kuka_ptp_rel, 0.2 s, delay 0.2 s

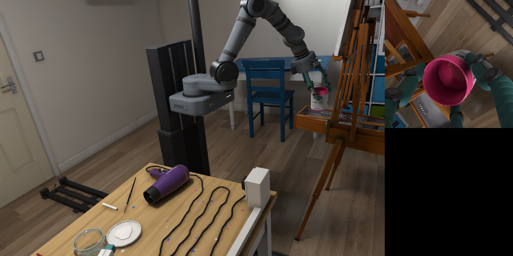R joints -6 -51 24 114 -30 24 -114, 496 363 216, 33 24 -91, 14 -97 -20, 72. Torso joints 790. Base. Camera 984 -939 673, -67 63 -40, 72 68 -13

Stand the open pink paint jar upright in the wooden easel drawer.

PTP_REL {A1 -2.99, A2 -1.86, A3 2.91, A4 -1.17, A5 -2.86, A6 -1.46, A7 4.16}
GRIP(64.0)
